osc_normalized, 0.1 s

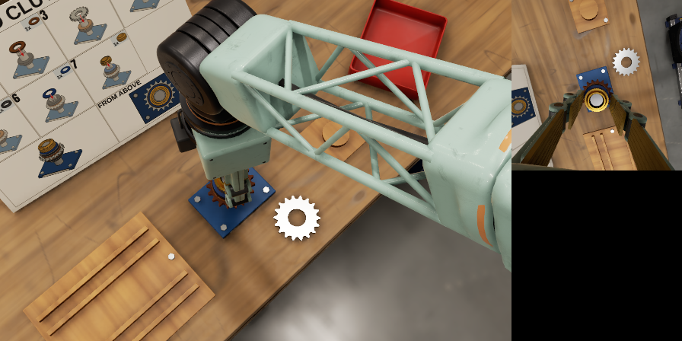R 989 58 119, 0 0 -100, -91 40 0, 57. Camera 753 228 930, 25 -24 -94, -68 -74 1

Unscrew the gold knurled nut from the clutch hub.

[0.000, 0.003, 0.003, 0.000, -0.001, -0.242, 0.35]
